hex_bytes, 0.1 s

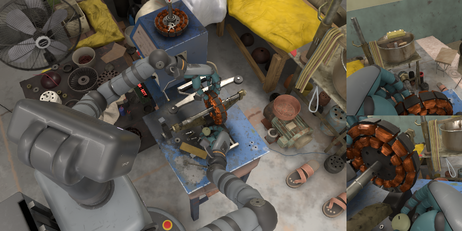R 57 1018 506, -48 59 65, 80 0 60, 14, tips 15 27 125, 15 69 126, 6 43 74, -10 40 66, -21 39 60. L 69 874 579, 34 86 -37, -87 14 -47, 25, tips 15 -28 124, 21 -68 126, 4 -68 126, -12 -66 121, -27 -64 109. Camera 1747, -6 87 49, 100 7 0

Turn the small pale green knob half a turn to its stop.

800800800752818884FFF8198C77A08257417918007FA7EE8008007F38048007ED800800800800800800E49800800800800800800800800800800800800800800800
